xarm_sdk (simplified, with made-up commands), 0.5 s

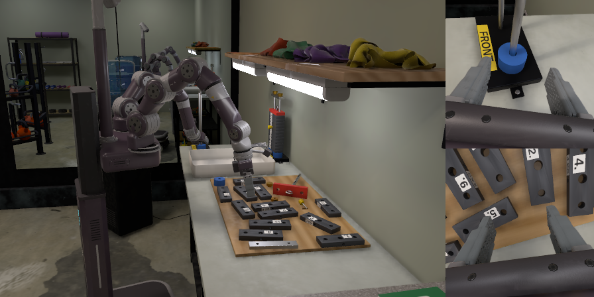R 374 -513 142, 18 -8 -98, -41 -91 -1, 70. L 532 435 91, 52 71 -48, 81 -59 0, 74. Base. Camera -260 -1709 662, 39 88 -26, 92 -40 0
right.set_servo_cartesian([374.4, -513.0, 142.1, -179.7, -11.4, -24.4])
right.set_gripper_position(633)
left.set_servo_cartesian([531.5, 434.6, 90.9, -179.5, -61.6, 53.5])
left.set_gripper_position(668)
base.move(0.0, 0.0, 0.0)

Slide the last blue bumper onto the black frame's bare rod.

right.set_servo_cartesian([374.8, -513.3, 141.8, -179.7, -11.4, -24.4])
left.set_servo_cartesian([511.2, 292.2, 124.0, -184.4, -67.0, 55.5])
base.move(-0.1, -0.1, 0.0)
